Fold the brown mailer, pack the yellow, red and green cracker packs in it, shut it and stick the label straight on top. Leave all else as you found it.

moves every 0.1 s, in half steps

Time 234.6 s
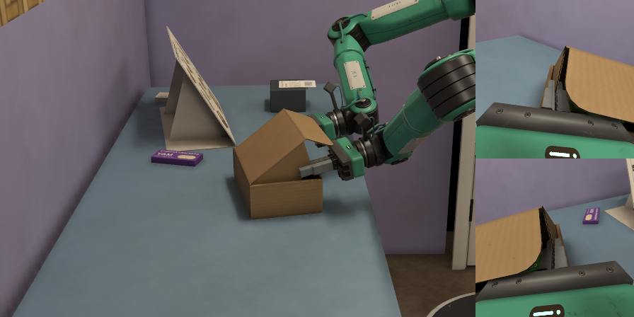C521 R517659686403518486487507599003e574618781 L526661632403518481480493598002e590596568

hold
hold
L504500500502500499500
L504498503500500500522
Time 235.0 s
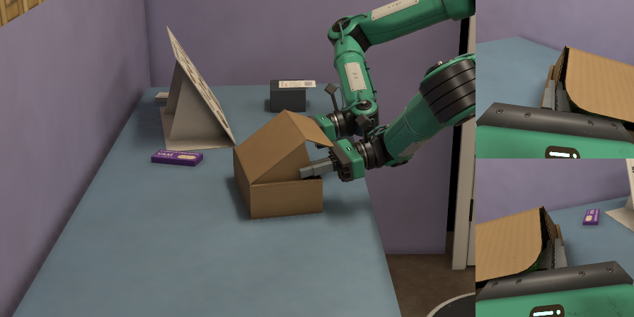C521 R517660686402517486487506599002e574618781 L526661632403517481480493598002e591597567

L504496503
hold
hold
L504498500
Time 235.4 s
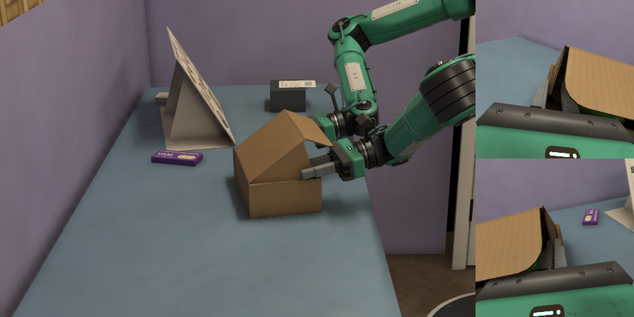C521 R517660686402517487488506599002e574619781 L527661632403517481480493598024e591597568

L522494495
L545490492e519518476
L572486487e530524462
L586482480495498498508e536526456
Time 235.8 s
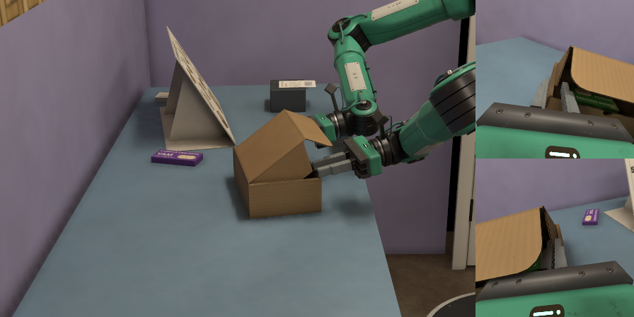C521 R517660686402517487488506599002e574618781 L535659631403518481480493598024e594600563

R501502502 L585476460466488482500e519498472
L572464444437476461508e494462497
L542442455424474445500e472430519
L515422472428476436508e465414532
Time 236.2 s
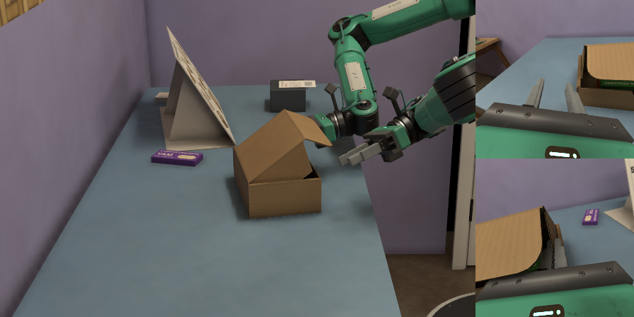C521 R517660686402518487488506599002e574618781 L550649621415532458472541587048e595594560

L501412481437482427500e471406531
Re499500498 L496416488449486420507e474376541
L480434513461492417500e468352569
L461454538471496414508e468358598
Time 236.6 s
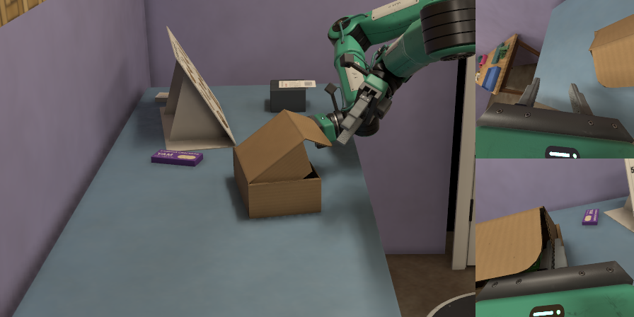C521 R517660686402518487488506599002e574618781 L547635621444554437501576565063e589569570

L453466554483504412500e476404589
L454470558498510409507e484446569
L457486561512518410500e483488554
L459500569523526414508e478518550
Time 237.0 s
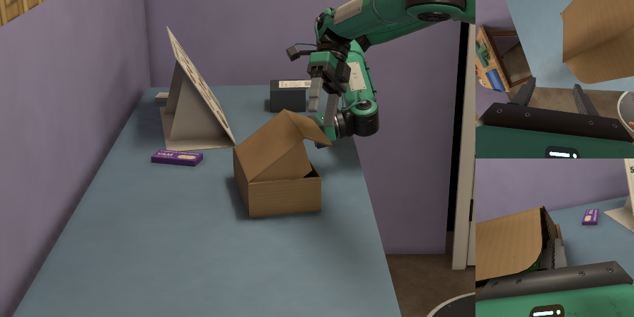C521 R517660686402517487488506599002e574618781 L536631633483579441553558562078e584555586

L464508573534534419500
L464508573544538425508
R502500499499500498500 L464510573557544432500
R504498498500498500522 L464514570568550440507
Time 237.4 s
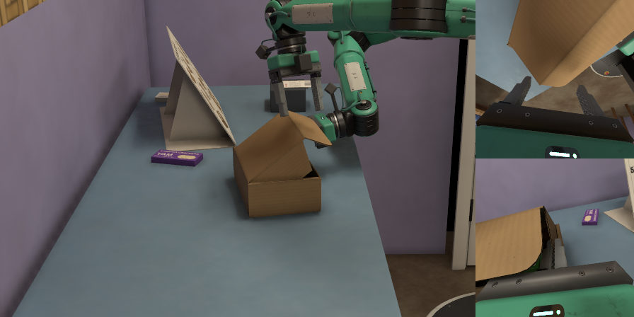C521 R517660686402517487488506599002e574618781 L529632648514593467584507554086e580566594

L472530555576554451500
R506496499 L484546538579552461500e493586508
R522492507 L495556521552532478500
R543488518 L500552513521512493500
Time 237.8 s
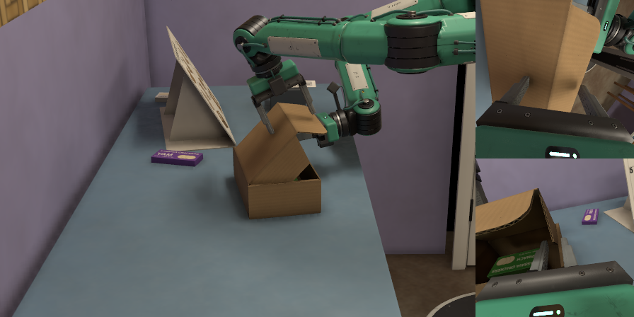C521 R520659687403518486487506599024e575618782 L524642657537593506591462515093e578581597

R565484534e517496532 L505534509
R576482546506500499506e519490540
R563484569533502485500e514464549
R539490588563504469512e504434552
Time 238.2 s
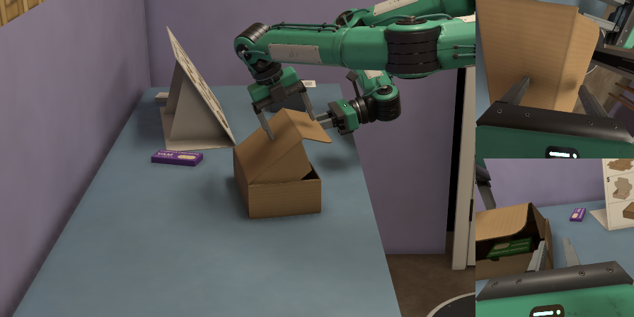C521 R533656699404526490488492599037e578615791 L525645658537593507592463515093e578584597

R510490585575502458500e494418537
R490492568573496455506e490418523
R481492559566490450500e490416516
R477494555560486446506e492416515
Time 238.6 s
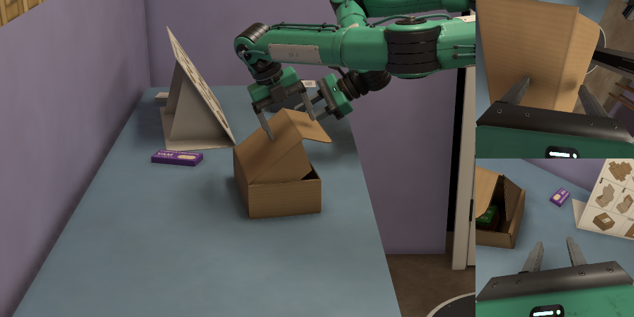C521 R531655714418557507473451583050e577598798 L524645658537593507592463515093e578584597

R468494530550482445500
R461498502543476444507
R457498486532470445500
R457498486523468445506
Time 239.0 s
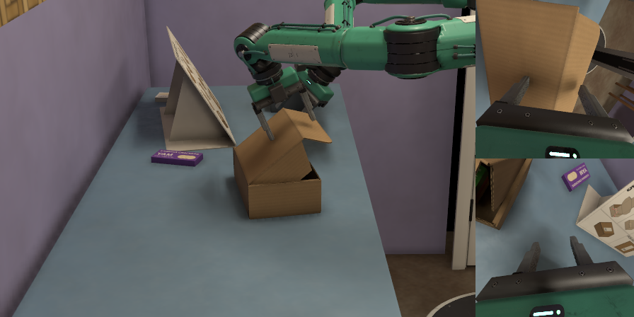C521 R522655715444582514439448559063e574585795 L524645658537593506592463515093e578584597

R458498488513464446500
R460498485505460448506
R468500469496456453500
R479506455487456457507
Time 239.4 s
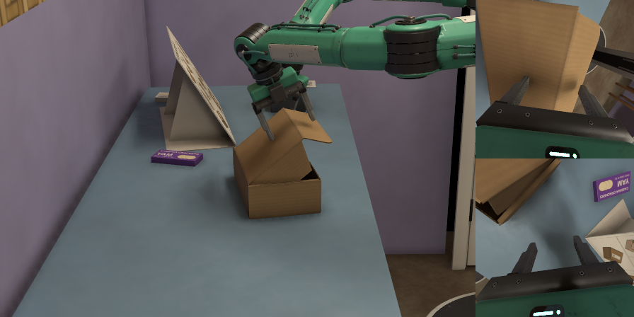C521 R514655710474596503410475536076e571580791 L524645658537593506592463515093e578584597

R483508446478454462500
R483508446470454468506
R482506444463454476500
R485508445458454484507e493548479
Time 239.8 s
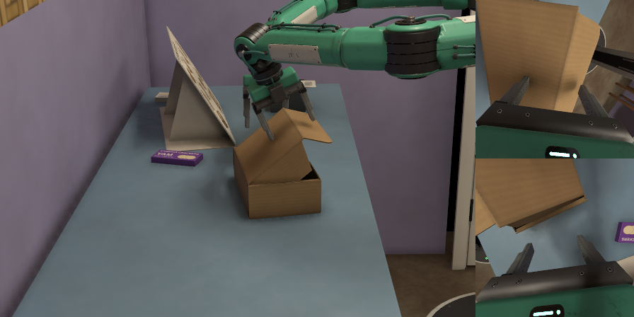C521 R510657700496598480401498511081e568587786 L524645658537593506592463515093e578584597

R493516443452456494500e500558487
R501520445450462499500e504564491
R503516467467476501500e506548495
R502504486
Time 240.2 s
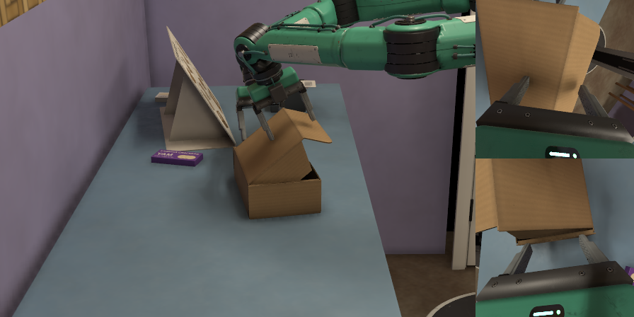C521 R509660690508587451401500484088e569597784 L524645658537593506592463515093e578584597

hold
hold
hold
hold
R504498500
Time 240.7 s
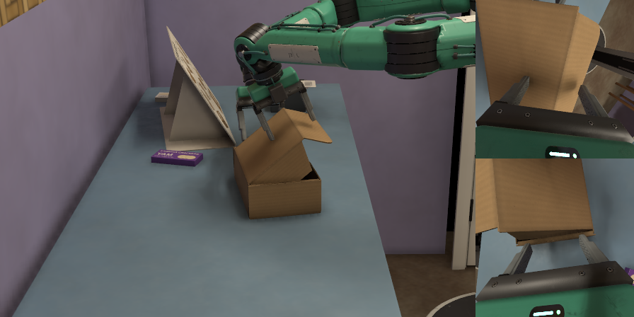C521 R509660690508587451401500484088e569598784 L524645658537593506592463515093e578584597

hold
R504498500
hold
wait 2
R504512495500502500500 L502498495500502500500
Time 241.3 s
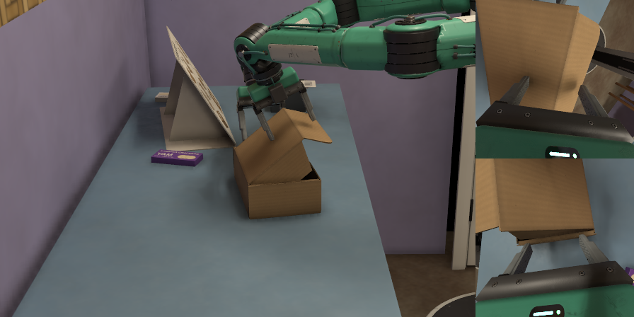C521 R509660690508587451401500484088e569598784 L524645658537593506592463515093e578584597

R505524493500504500500 L503500492499504503494
R504530495 L503510492498504514500
R502526499 L504518495497502529492
R502522499 L503520496494500537500
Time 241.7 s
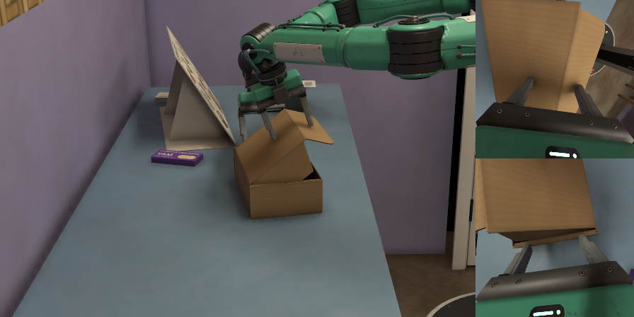C521 R510664689507586450401500486088e569600784 L525647657527596504595473513079e579583593

L496518497494498537489
L489518497496498536500e508486471
L487518496496500536485e508488473
R504522500503500501500 L485514497495500534500
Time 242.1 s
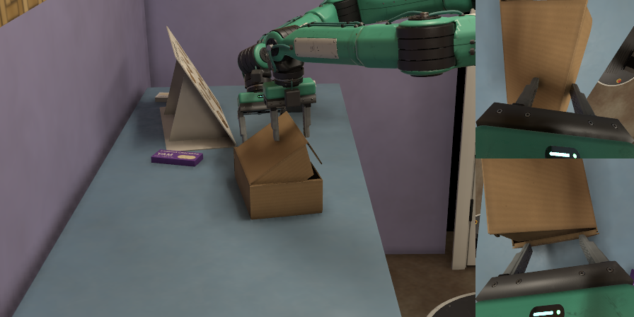C521 R510664689507586449401500486088e569600784 L523650656500600501599500514054e581580585

L486514498496500531500
L490516498497500529500
L500522500497500524500
L504526500497500524500
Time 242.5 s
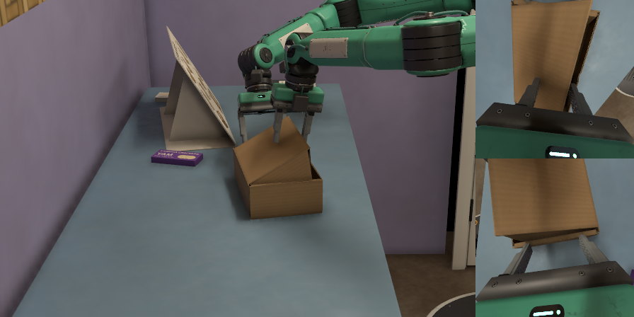C521 R510664689507586449401500486088e569601784 L522653657481598498597519514054e582580582

L506526499498500522500
L506522499
L508520498498500501510
L511514499501500488500
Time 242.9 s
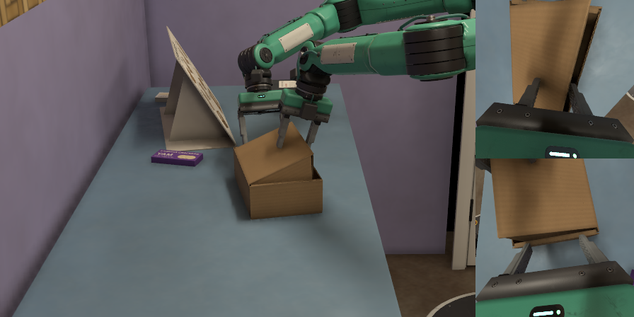C521 R510664689507586449401500486088e569601784 L524657657472596497595529513054e583581580

L511508499503500480518
L512502501503500476500e497504508
L516502501501500477497e497502511
L522508502502500478500
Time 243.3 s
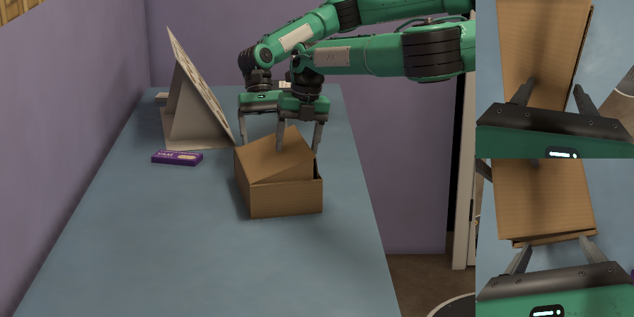C521 R510664689507586449401500486088e569601784 L526658657486599498598514514071e583582581

L526514502503500480490
L524520503503500476500
L517520502503500471493
L514520502504500469500
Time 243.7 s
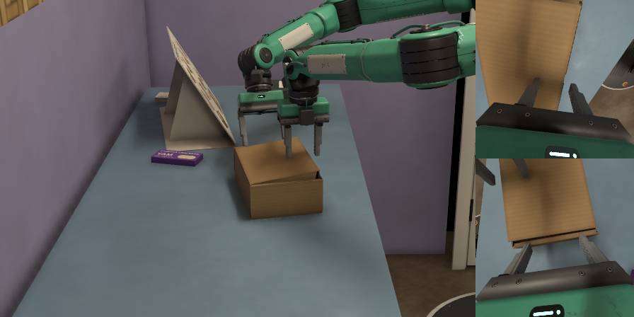C521 R510664689508586449401500486088e569601784 L530662657502600500599498514055e582586583

L514518502505500470500
L510510502504500482500
hold
L503502501501500497500
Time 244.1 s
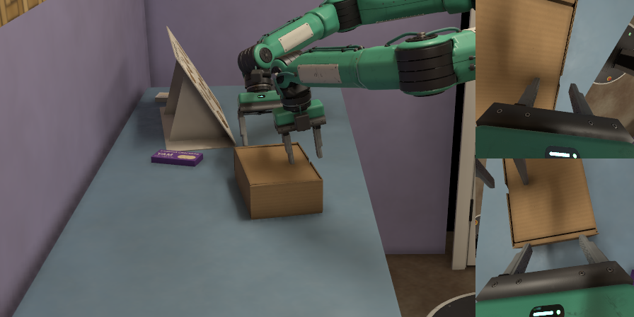C521 R510664689508586449401500486088e569600784 L532664658514599503598486514055e581589586

hold
hold
R504510500503500501500 L503500501
R505498502500500500500 L505496502500500500500
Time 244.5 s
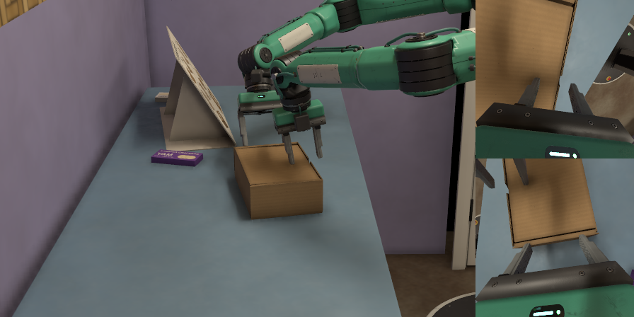C521 R510664689508585449401500486088e569601784 L532664658515599503598485514055e581590586

R505488502 L505486502
R504476500 L505476502
R504460498 L504462500
R504454500 L504454498e496474502
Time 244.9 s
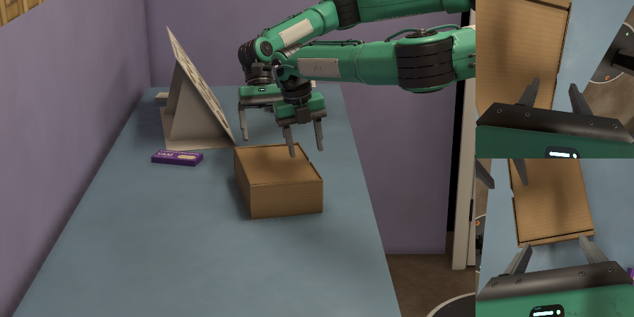C521 R510659689508585449401500486088e570599785 L532659658515599503598485514055e581587585

R504448503501500502500e496472505 L503446496500494500500
R505444509501500506494 L507442487499484503506
R517458541500502513500 L522454459497468506500
R533480577499504521496 L538472430496452509504
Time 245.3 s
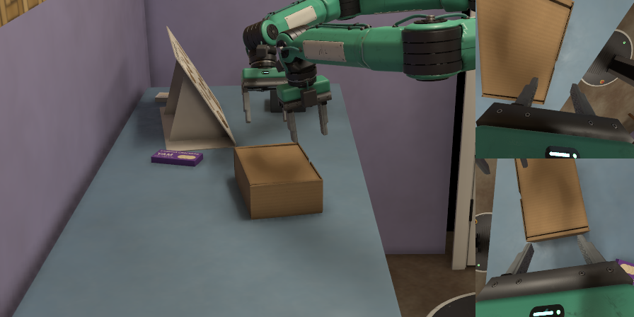C521 R512650695501586449401494487078e572593791 L535649653511599503595488530065e583580580

R540496599501506524500 L548484414494444510500e546480406
R541500600501504524496 L549488412494442510504e550480411
R541504600501504524500 L547490412496442509500e555480415
R540506603501504524495 L546492411496440509505
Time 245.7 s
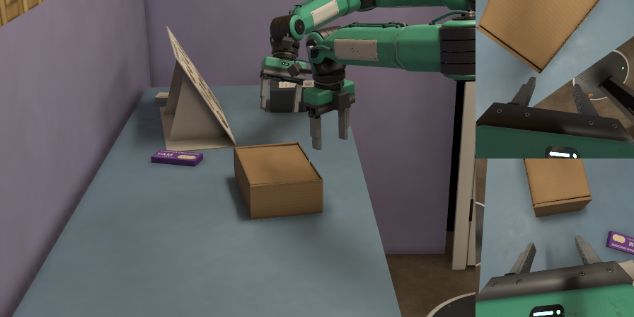C521 R519650714486585450403478490074e588592812 L544647637503600503578496562069e594576560

R539502601500504525500e593488578 L546488411498440510500
R539502601500504525496e595484570 L548490410498442510504
R541502600501504524500e599482564 L549490412500442509500
R541502600501504524496 L547492412501442511505
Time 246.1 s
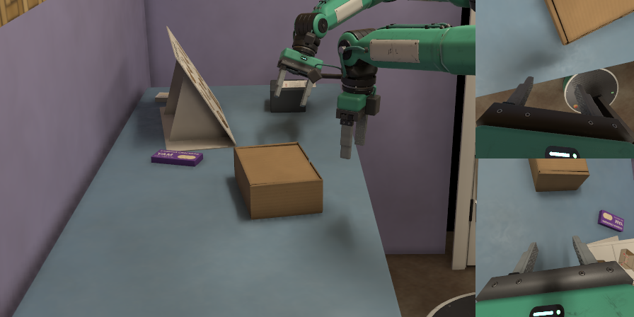C521 R527651736469581450408461493065e609588828 L553644619495600501545501589078e609573543

R539502601501504524500 L546492411501442511500
R539502601501504524495 L548492410503442510504
R538502600501504524500 L545496413504444512500
R538502600500504525496 L543506421504448512500
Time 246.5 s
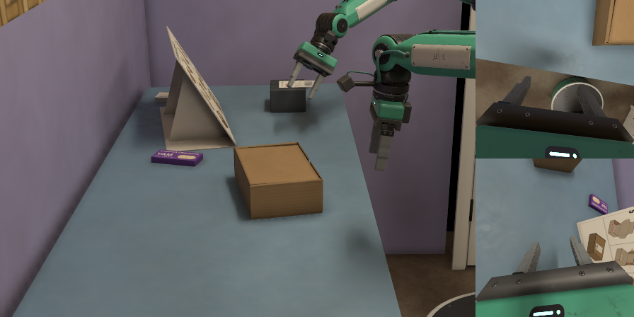C521 R536652760452573452418443496052e633583838 L564643598485599499499501600087e629575529

R539502601500504525500 L526526450502462508500
R537504602501504524496 L510540481502478504500
R536504599501506524500 L501532497
R534504595501506524495e581484505
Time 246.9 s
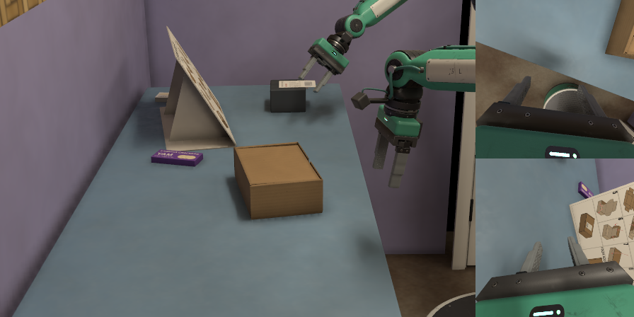C521 R544653781438564455429429498043e652576841 L566649594483598498485500599087e636578526

R535502590500504522500 L502500499
R532500583499502521500
R532502583501502520496e586548491
R535502590500504522500e595566484
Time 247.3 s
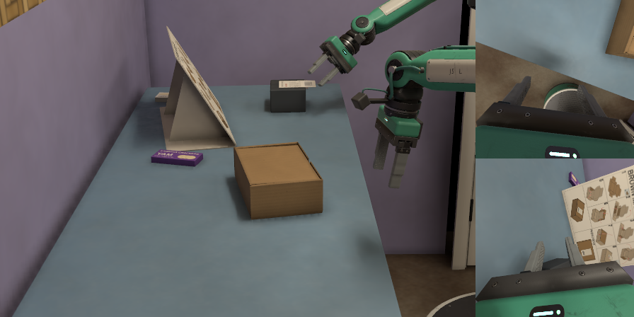C521 R550653800428554457440420500039e671581840 L566649594483598498485500599087e635578526

R539502597501504524495e602584474
R541500600500504527500e599612460
R541502600502504526496e587632446
R538502600502504526500e567646434
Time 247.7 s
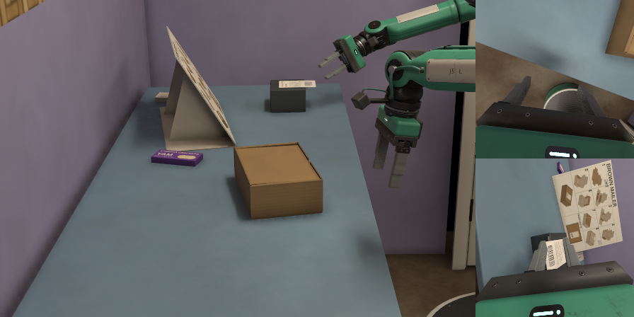C521 R558654819419541459454411501030e692604832 L566649594483598498485500599087e635578526

R535508588500504522500e542634433
R521524554499504516500e514598450
R509532522e500564466
R503522505
